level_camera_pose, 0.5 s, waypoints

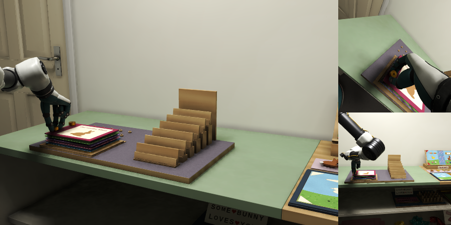R -386 319 1196, -1 100 0, 30 0 95, 16, tips 15 32 124, 24 63 126, 6 63 125, -10 43 56, -22 42 51. Base. Camera 400, 0 23 97, 100 1 0
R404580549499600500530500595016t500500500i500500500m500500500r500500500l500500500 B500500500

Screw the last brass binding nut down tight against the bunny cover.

R404580549500600500599500516001t501510496i498493498m500494497l500500501
